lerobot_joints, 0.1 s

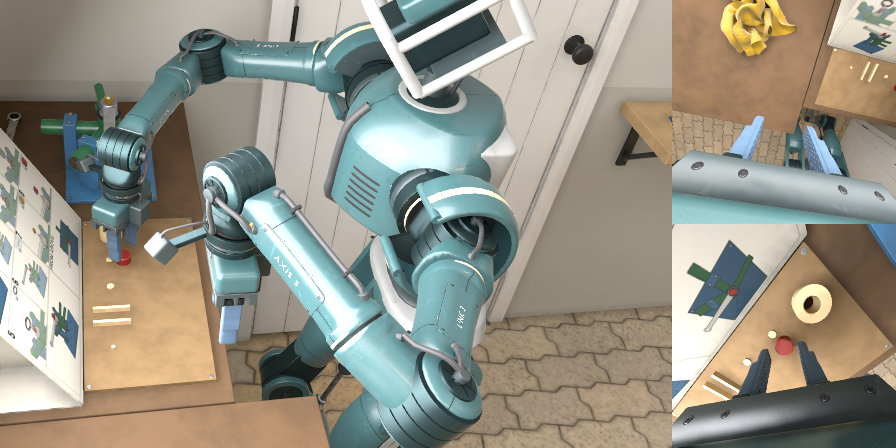R joints 74 33 -86 95 -103 86 97, 469 -128 36, 0 0 -100, -57 -82 0, 38. L joints 110 65 -80 117 111 -110 57, 360 279 296, 1 0 -100, 0 -100 0, 56. Torso joints 423. Base. Camera 496 950 1040, -27 -72 -64, -96 22 16
{"right_j1.pos": 74.2, "right_j2.pos": 33.4, "right_j3.pos": -86.0, "right_j4.pos": 95.1, "right_j5.pos": -103.4, "right_j6.pos": 86.4, "right_j7.pos": 96.5, "right_grip.pos": 35, "left_j1.pos": 109.6, "left_j2.pos": 65.0, "left_j3.pos": -80.1, "left_j4.pos": 116.8, "left_j5.pos": 110.8, "left_j6.pos": -110.0, "left_j7.pos": 56.5, "left_grip.pos": 50, "t1.pos": 422.7, "forward.pos": 0.0, "left.pos": 0.0, "turn_left.pos": 0.0}

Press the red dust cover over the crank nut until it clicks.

{"right_j1.pos": 74.1, "right_j2.pos": 33.4, "right_j3.pos": -86.1, "right_j4.pos": 95.1, "right_j5.pos": -103.4, "right_j6.pos": 86.3, "right_j7.pos": 96.5, "right_grip.pos": 35, "left_j1.pos": 109.2, "left_j2.pos": 65.0, "left_j3.pos": -79.8, "left_j4.pos": 116.9, "left_j5.pos": 110.5, "left_j6.pos": -110.1, "left_j7.pos": 56.7, "left_grip.pos": 50, "t1.pos": 423.4, "forward.pos": -0.1, "left.pos": -0.1, "turn_left.pos": 0.0}
